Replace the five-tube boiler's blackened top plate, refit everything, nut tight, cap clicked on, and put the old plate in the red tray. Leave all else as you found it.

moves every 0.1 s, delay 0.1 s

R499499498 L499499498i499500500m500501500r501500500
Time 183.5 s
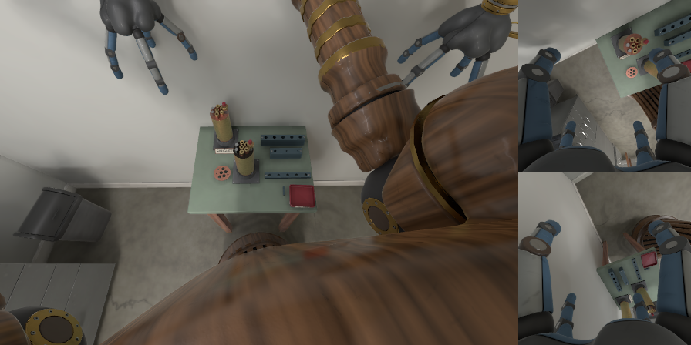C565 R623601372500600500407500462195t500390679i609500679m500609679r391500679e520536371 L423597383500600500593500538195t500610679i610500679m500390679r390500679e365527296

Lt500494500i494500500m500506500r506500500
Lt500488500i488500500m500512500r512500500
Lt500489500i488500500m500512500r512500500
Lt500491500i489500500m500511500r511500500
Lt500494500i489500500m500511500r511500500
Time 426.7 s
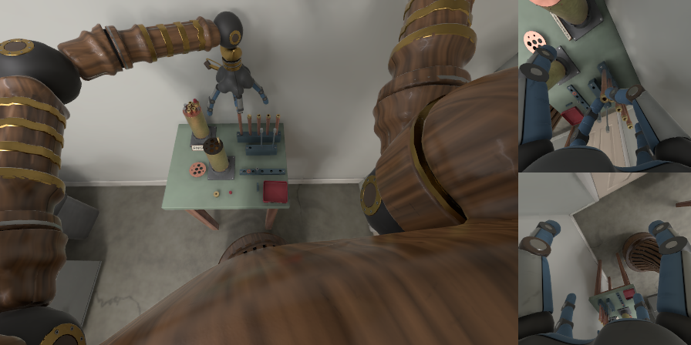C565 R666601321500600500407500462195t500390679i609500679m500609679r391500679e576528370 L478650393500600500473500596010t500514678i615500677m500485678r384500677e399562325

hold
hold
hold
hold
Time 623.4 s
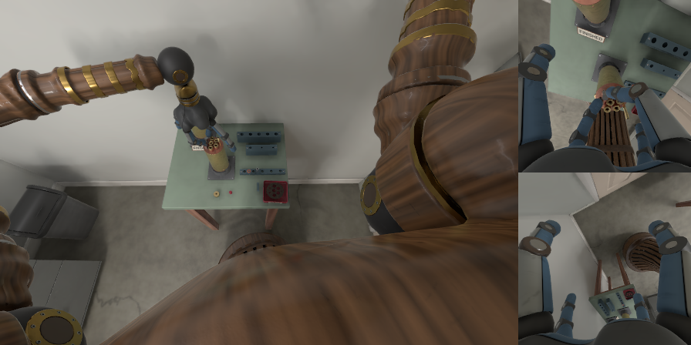C565 R666601321500600500407500462195t500390679i609500679m500609679r391500679e576528371 L450650356500600500543500590017t500517677i617500676m500481679r383500676e361568301

L499500498m499497502
Lt500498502i529500482m500504501r471500481
Lm500505500
Lt500497501m500506500
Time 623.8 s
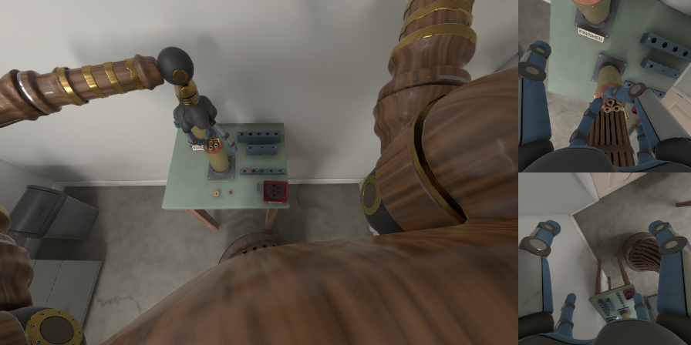C565 R666601321500600500407500462195t500390679i609500679m500609679r391500679e576528371 L450650356500600500543500590012t500516679i642500661m500485679r359500661e361568301

Lt500495500m500506500
Lm500504500
Lt500493496i499500500m500510494r501500501
Lt500488492i495500504m500519487r505500504
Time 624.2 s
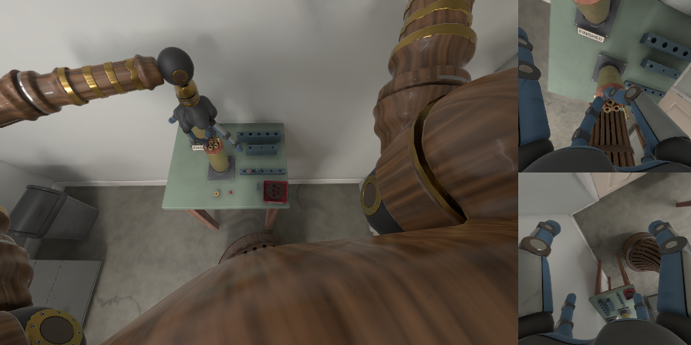C565 R666601321500600500407500462195t500390679i609500679m500609679r391500679e576528371 L450650356500600500543500590007t500514680i644500659m500487680r355500658e361568301

Lt500483488i492500506m500526481r508500506
Li492500506m500525483r508500506
Lt500483490i492500506r508500506
Li492500506r508500505
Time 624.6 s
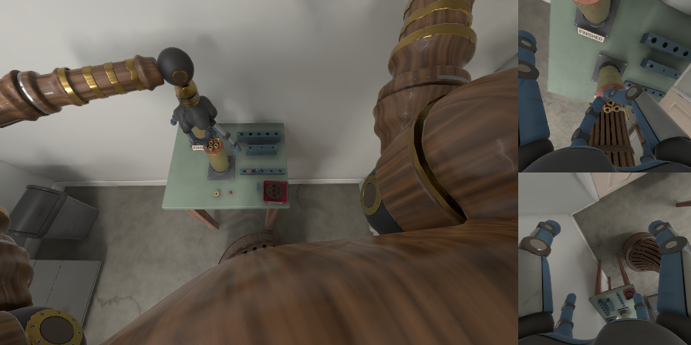C565 R666601321500600500407500462195t500390679i609500679m500609679r391500679e576528371 L450650356500600500543500590006t500513678i636500665m500488679r363500664e361568301

Li492500505r508500505
Li492500505r508500505
L499497499i492500505r506500504
L499494499i492500505r506500504
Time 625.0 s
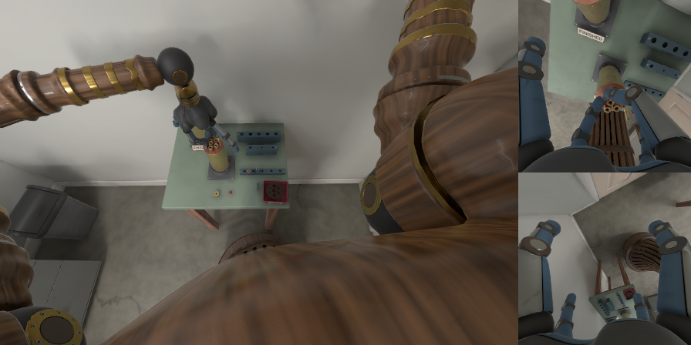C565 R666601321500600500407500462195t500390679i609500679m500609679r391500679e576528371 L450650356500600500543500590006t500513679i627500671m500488679r373500670e361568301

L499491498i491500505r506500504
L499488497i493500504r506500504
L499485497i495500502r507500504
L499482498i496500501r507500503
